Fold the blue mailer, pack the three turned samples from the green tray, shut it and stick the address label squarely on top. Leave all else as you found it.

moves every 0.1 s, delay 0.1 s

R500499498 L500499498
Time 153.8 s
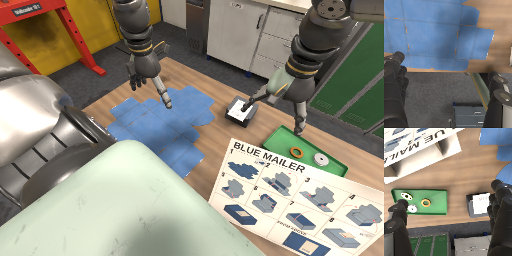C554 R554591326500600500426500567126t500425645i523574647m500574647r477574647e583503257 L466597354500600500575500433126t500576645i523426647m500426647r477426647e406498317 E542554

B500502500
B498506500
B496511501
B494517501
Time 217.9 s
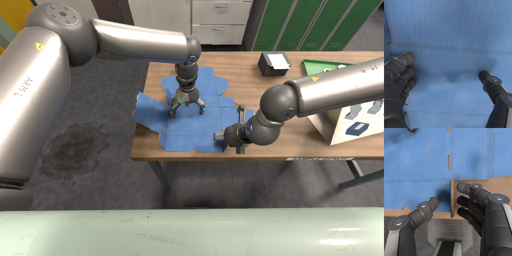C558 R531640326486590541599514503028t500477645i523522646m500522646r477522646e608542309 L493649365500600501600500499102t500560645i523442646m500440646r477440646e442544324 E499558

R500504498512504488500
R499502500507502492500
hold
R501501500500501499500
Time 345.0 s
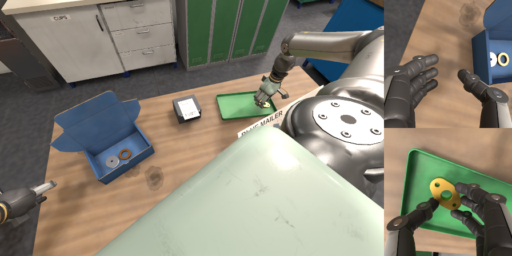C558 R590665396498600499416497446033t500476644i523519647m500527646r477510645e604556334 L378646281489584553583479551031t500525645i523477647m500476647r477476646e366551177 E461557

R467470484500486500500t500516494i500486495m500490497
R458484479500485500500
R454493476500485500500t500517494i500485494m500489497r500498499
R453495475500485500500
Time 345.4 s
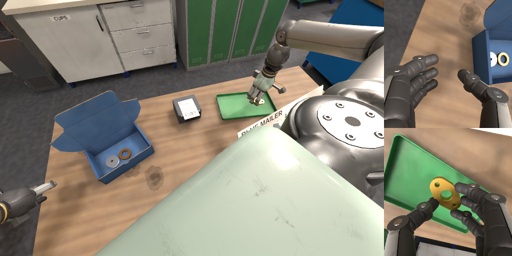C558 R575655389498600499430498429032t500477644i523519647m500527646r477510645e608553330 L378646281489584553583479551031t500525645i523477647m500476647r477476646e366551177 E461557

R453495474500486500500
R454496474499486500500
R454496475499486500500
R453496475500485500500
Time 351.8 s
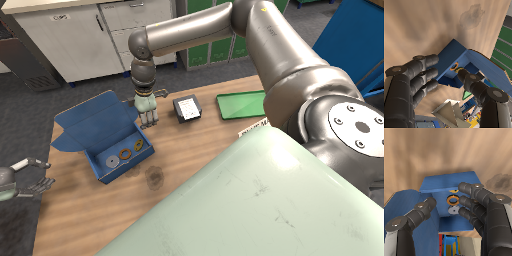C558 R452643352478597487556502417034t500473645i523524647m500524646r477524647e534550360 L376641293535578552495446584031t500525645i523477647m500476647r477476646e365552187 E461557

R504470532492511514500t500502500i500499500m500499500r500499500 L497497511498482475500
R492468529492511513500i500500501r500501500 L497497511497482475500
R487471525493510512500t500501500 L496497511497482474500
R489478519495507509500 L497497511498482474500
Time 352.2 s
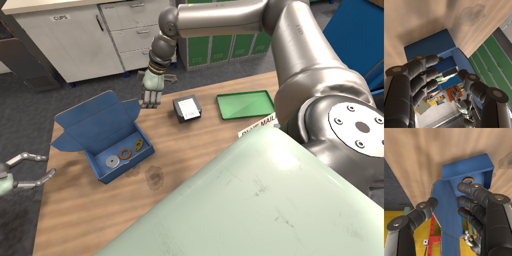C558 R452630366456588482540501408031t500475645i523523647m500523646r477523646e554550360 L374640299548564560454460579031t500525645i523477647m500476647r477476646e365558189 E461557

R493486510497504505500 L498496511498482474500
R498494503 L498496510497482474500e504517498
R500499499500500501500 L499497509498483477500e503515498
R501500499 L500497508499486481500
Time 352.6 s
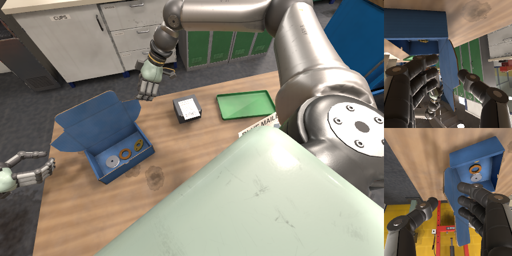C558 R449625370449584481535500406031t500475645i523523647m500523646r477524646e556550359 L373638304552547572424488563031t500525645i523477647m500476647r477476646e366566188 E461557

L500498504499492488500
L500499501
L501499500500499500500
hold
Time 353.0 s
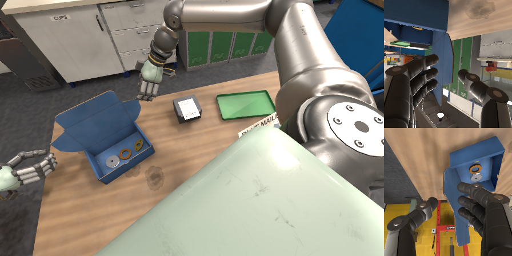C558 R449625370449584481536500407031t500475645i523523647m500523646r477524646e556550359 L373638306551541576417500555031t500525645i523477647m500476647r477476646e367570187 E461557

hold
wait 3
R502499499
hold
hold
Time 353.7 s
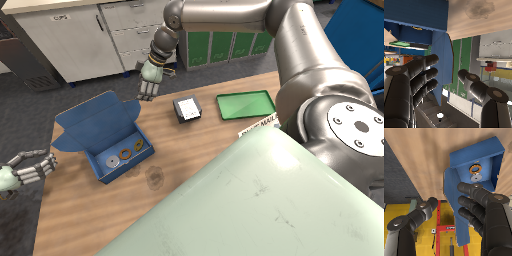C558 R449625370449584481536500407031t500475645i523523647m500523646r477524646e556550359 L373638306550541576416500555031t500525645i523477647m500476647r477476646e367570187 E461557

hold
R495508497 L507504509
R490517495t500501500i500497499m500499500r500499500 L514509519t500498500i500502500m500502500r500501500
R488522495t500504500i500496499m500496500r500496500 L516511522t500496500i500504500m500505500r500504500
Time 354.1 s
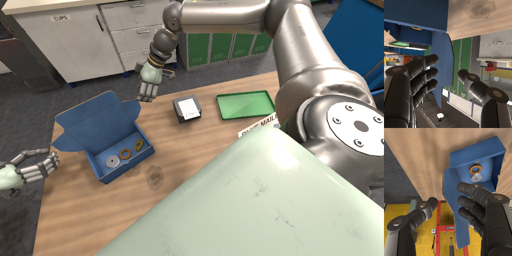C558 R447628369449584481536500407031t500475645i523523647m500523646r477524646e555551360 L375639309550541576416500555031t500525645i523477647m500476647r477476646e367570188 E461557

R487522495t500506499i500496499m500497500r500497500 L514510519t500493498i500504499m500504499r500503499
R490518494t500501500i500499500m500499500r500499500 L512508515t500499500i500501500m500501500r500501500
R493513495t500501500i500499500m500498500r500498500 L510506512t500499500i500501500m500501500
R497506497t500508498i500496499m500495499r500495499 L507503507t500492498i500505499m500505499r500504500
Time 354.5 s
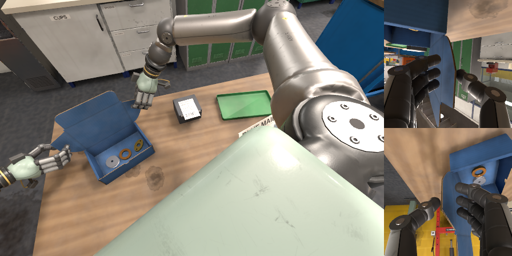C558 R443637367449584481536500407024t500479644i523520646m500521646r477521646e550555360 L380644317550541576416500555023t500521644i523480646m500480646r477479646e368575195 E461557

Rt500500501i500499500m500499500r500499500 Lt500500501i500501500m500501500r500500501
Rt500503500i500498500m500498500r500498500 Lt500498500i500501500m500501500r500501500
Rt500497501i500501501m500501501r500501501 Lt500501501r500501500
Lt500497500i500504500m500504500r500505500
Rm500501500
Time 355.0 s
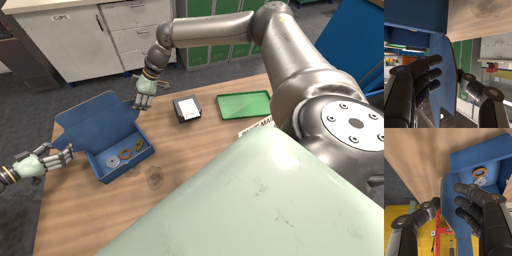C558 R442638367449584481536500407020t500481644i523518647m500518647r477519647e549556360 L381644318550541576416500555018t500518644i523482646m500482646r477481646e368576197 E461557

Ri500501500 Lt500496500i500504500m500504500r500505500
Lt500496500i500504500m500504500r500505500
Li500504500m500504500r500505500
Lt500496500i500504500m500504500r500505500
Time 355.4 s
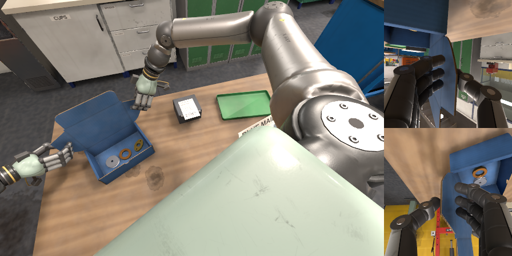C558 R442638367449584481536500407022t500479645i523519647m500519646r477519647e549556360 L381644318550541576416500555009t500514644i523487646m500487646r477487647e368576197 E461557

Lt500496500i500504500m500504500r500505500
Lt500501500i500504500m500504500r500505500
Li500504500m500504500r500500499
Li500505500m500504500r500500499
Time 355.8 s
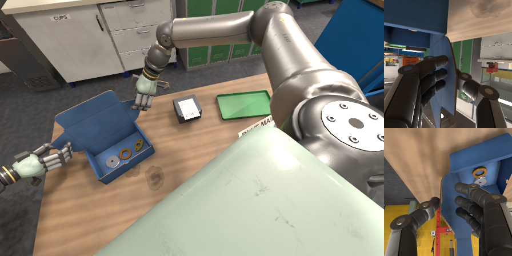C558 R442638367449584481536500407022t500479645i523519647m500519646r477519647e549556360 L381644318550541576416500555003t500513645i523492646m500492646r477491647e368576197 E461557

Lt500494498i500501499m500501499r500504498
Lt500484493i500506497m500506497r500510497
Lt500475487i500510494m500511494r500515494
R500501499 Lt500475486i500511494m500513493r500516493
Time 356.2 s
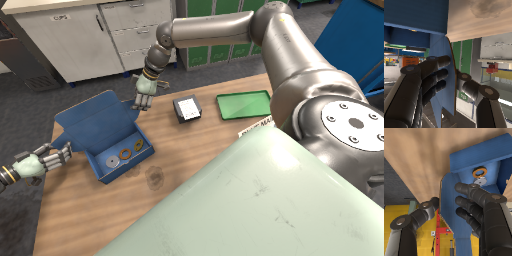C558 R442638367449584481536500407022t500479645i523519647m500519646r477519647e549556360 L381644318550541576416500555000t500511644i523495645m500493646r477492646e368576197 E461557

R497505498 Li500512494m500514493
R495509497
R496507497 Lm500513494
hold
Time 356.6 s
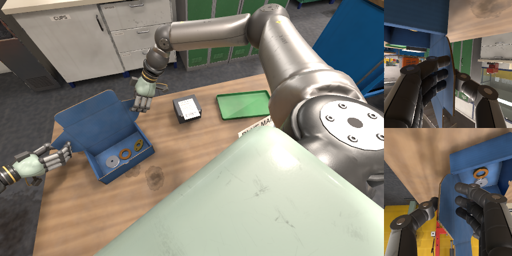C558 R440641366449584481536500407022t500479645i523519647m500519646r477519647e547557360 L381644318550541576417500555000t500510644i523495645m500494645r477493646e368576197 E461557

hold
Rt500501500i500498500m500499500r500498500
Rt500505500i500495500m500495500r500494500
Ri500495500
Rt500505500i500495500m500495500r500494500
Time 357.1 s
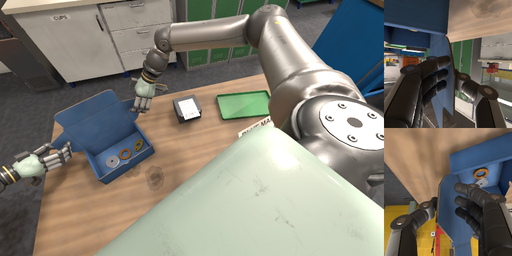C558 R440641366449584481536500407019t500480645i523518647m500518647r477517647e547558360 L381644318550541576417500555000t500510644i523495645m500494645r477493646e368576197 E461557

Rt500505500i500495500m500495500r500494500
Rt500502500i500495500m500495500r500494500
Rt500499500i500495500m500495500r500494500
Ri500494500m500495500r500494500
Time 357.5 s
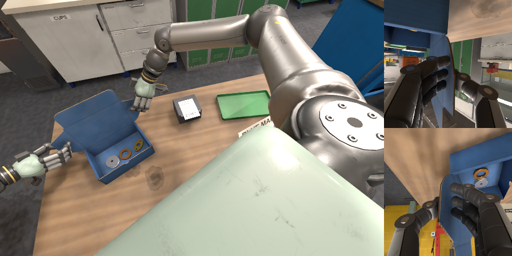C558 R440641366449584481536500407009t500485645i523511647m500511647r477510647e547558360 L381644318550541576417500555000t500510644i523495645m500494645r477493646e368576197 E461557

Ri500494500m500495500r500499499
Rt500502500i500499500m500500499r500498499
Rt500512496i500496498m500496498r500493497
Rt500522490i500492495m500491496r500487495
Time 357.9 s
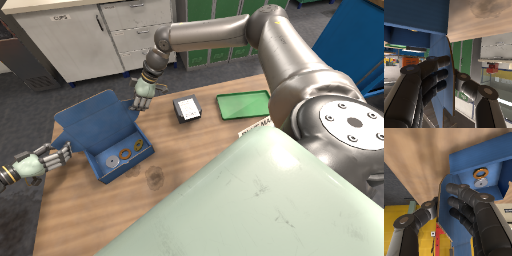C558 R440641366449584481536500407006t500483645i523506647m500506646r477508647e547558360 L381644318550541576417500555000t500510644i523495645m500494645r477493646e368576197 E461557

Rt500527485i500488493m500488494r500483492
R501499500t500523487m500488494r500482491
Rt500523487i500490495m500487494r500482491
hold
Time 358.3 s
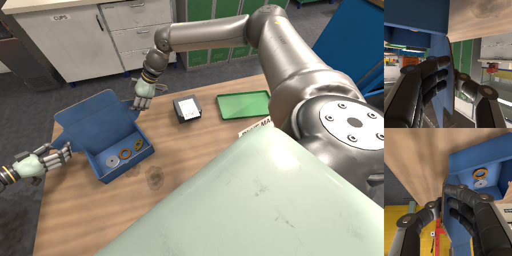C558 R440641366449584481536500407000t500489643i523502644m500505645r477507647e547558360 L381644318550541576417500555000t500510644i523495645m500494645r477493646e368576197 E461557

R501499500500501500500
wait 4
L500498498
hold
hold
R503498498500505500500 L502499497500495500500
R504498496500510500500 L504499496501489500500
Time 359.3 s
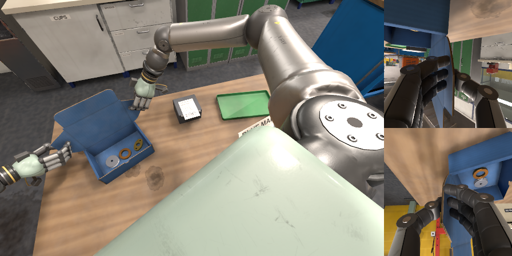C558 R440641366449584481535500406000t500489643i523502644m500504645r477507647e546558360 L381644318550541577416500554000t500510644i523495645m500494645r477493646e368576197 E461557

R506499493500515501500e513501499 L506499493501484500500
R506499491500519501500 L508500492501480500500t500477487m500512495r500516492
R506499490500523500500 L509500492501476500500
R506499490500525500500 L510500493501473500500
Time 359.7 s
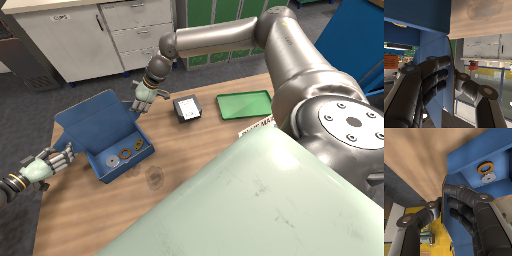C558 R441641363445584494512500401000t500489644i523502644m500504645r477507647e552558360 L384644317529540587405500532000t500510644i523495645m500494646r477493646e369577188 E461557

R505500490500525501500 L510500494501473500500
R504500489499526501500t500522488i500492497r500481491 L510501495501472500500e506515498
R503500488499527501500 L511501496502471500500
R502501488500526500500 L512501497502471500500
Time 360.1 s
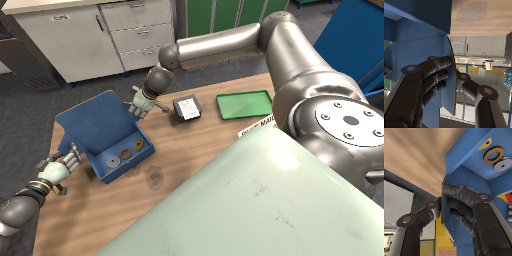C558 R442641359446583514475500403000t500489644i523501644m500505645r477508647e554561359 L387644315493538592400499493000t500510644i523496645m500494646r477492647e371583182 E461557

R501502487501522500500m500486493r500479490 L513501497502476500500i500509495m500512494r500518491
R500502487501517501500 L513502497502482500500
R499502487500511501500 L513502499502488501500
R497503487500508501500 L514502500502492501500
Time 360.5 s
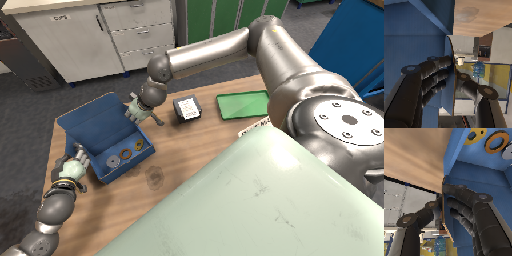C558 R442641354451582529449500414000t500489644i523502645m500504645r477507647e546563360 L392644315465536587407500463000t500510644i523496644m500494646r477492646e377596188 E461557

R495503487501507501500i500491495m500487493r500483491 L513502502503494501500
R493503487501506501500e478503499 L513502504503494501500
R492503488500505501500i500488493r500487493e479501499 L513502505503495501500i500512494
R491502489501503501500i500485492r500490495 L512502506503497502500
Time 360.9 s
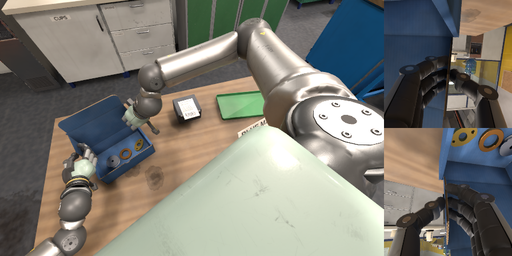C558 R440642349453581535441500419000t500489644i523506646m500504645r477501645e539565360 L396645315457532584411500454000t500509643i523493645m500494646r477495645e382605194 E461557

R493503490501501502500 L510503504504498503500i500515493r500513493
R495504489502500503500i500481490r500494497 L509504502505500503500t500479488i500517492r500512494
R499507488502499503500i500479489r500496498 L510507499507501504500
R502508488502498503500 L510508497508501505500i500519490r500511494
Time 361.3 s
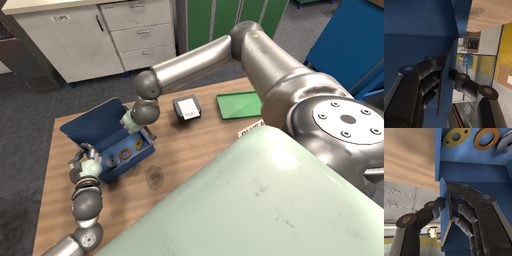C558 R438643346451578539438500422000t500488644i523509647m500504645r477498644e535566359 L398646316453525584413500451000t500509643i523491647m500494646r477497645e387611198 E461557

R501506492502498502500r500499500 L508506498505501504500
hold
R497501497 L504502502500502500500
hold
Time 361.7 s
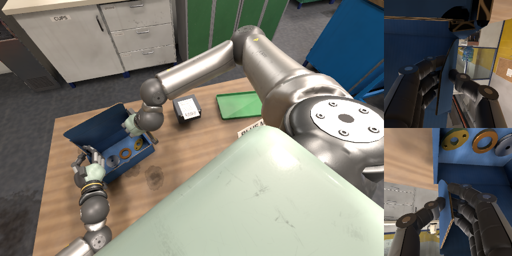C558 R439645345449576540438500421000t500489644i523509647m500504645r477498644e536569359 L399648315451517586413500450000t500509643i523491647m500494646r477497645e391615199 E461557

Ri500477488
R498501497i500478488r500501500 L505502502t500480490r500510495
R498503494500498501500t500521489r500501501 L507504502501502502500t500482491r500509495
R498506491501498502500t500520490r500502501 L509507502504502503500
R499509491502499503500t500519491i500481490m500489494r500494496 L510509500506502503500t500483492m500511495r500508496
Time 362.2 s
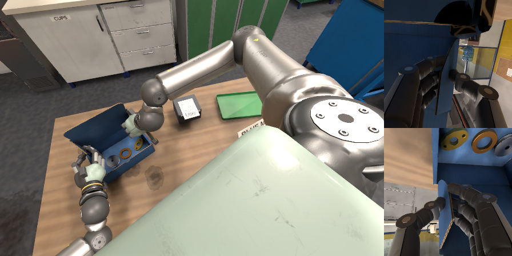C558 R439645344448576540438500421000t500489644i523508646m500504645r477499644e537569359 L400648315451516586413500451000t500509643i523491647m500494646r477497645e391615199 E461557

R502510491503499503500i500483491 L510510498506502504500m500510495
R504510493t500519491 L509511497504502503500t500483492e512510498
R504509494r500498499 L507510497e510507495
R503506496500498500500 Le505504496
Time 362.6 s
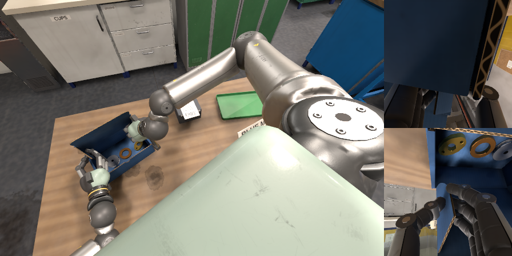C558 R440649342445572543438500421000t500488644i523507646m500504645r477496642e539572358 L401651313451505587413501451000t500509643i523491647m500494646r477497645e396619199 E461557

L505504501499502500500t500484492r500507497
R499501498
Rt500518492 L505503502
Rt500514494i500488493m500491495 Lt500481491i500520489m500511495
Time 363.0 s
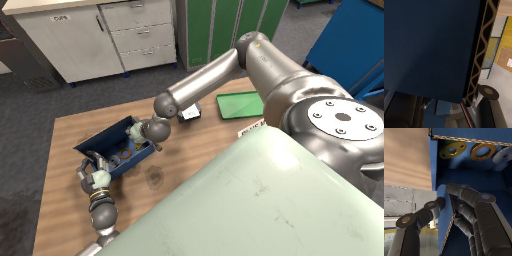C558 R441650341445571543439500421000t500488644i523506646m500504645r477496642e541572358 L402652313451504587413500451000t500509643i523492647m500494646r477497645e398620197 E461557

Rt500505498i500496498m500497499r500499500 Lt500480490i500521488m500512494r500508496
R499501498t500499500i500501500m500501500r500501500 Lt500479490
hold
Rt500499500i500502500r500501500
Rm500501500r500502500
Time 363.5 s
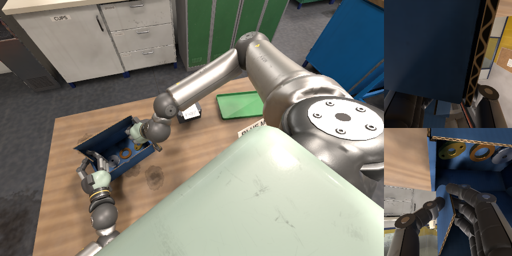C558 R441650341445572543439500421002t500486644i523506646m500506646r477497643e541572358 L402652313451504587413500451000t500509643i523492647m500494646r477497645e398620197 E461557

Rt500498500i500503500m500503500r500504500
Rt500493500i500509501m500510500r500511502
Rt500488500i500512500m500513500r500519503
Rt500487500i500510501m500511501r500518503
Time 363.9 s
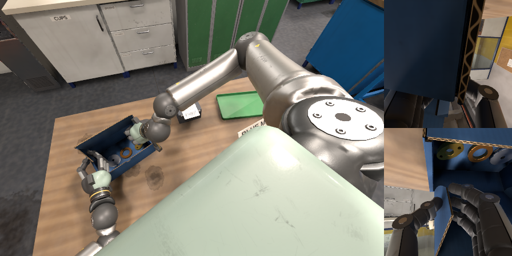C558 R441650341445572542439500420013t500481644i523512646m500512646r477504644e541572358 L402652313451504587413500451000t500509643i523493646m500494646r477496645e398620197 E461557

Rt500489500
Rt500493500i500503500r500506501
Rr500503501 Lt500480490i500521487
Rt500499500i500501500m500501500
